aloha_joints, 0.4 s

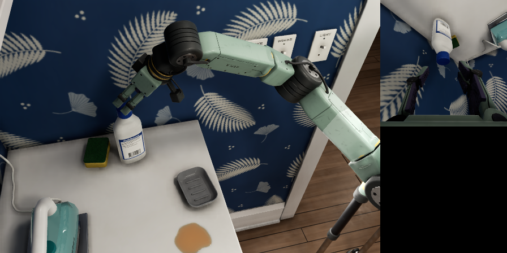R joints 60 115 -68 66 -102 94 -132, 836 -306 266, 47 -37 -80, 66 75 4, 65. Torso joints 608. Camera 835 350 848, -15 -66 -73, -98 22 0
[1.054, 2.013, -1.186, 1.147, -1.777, 1.642, -2.301, 0.54, 0.608]

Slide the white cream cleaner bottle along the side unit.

[1.005, 2.042, -1.230, 1.047, -1.811, 1.638, -2.345, 0.54, 0.608]
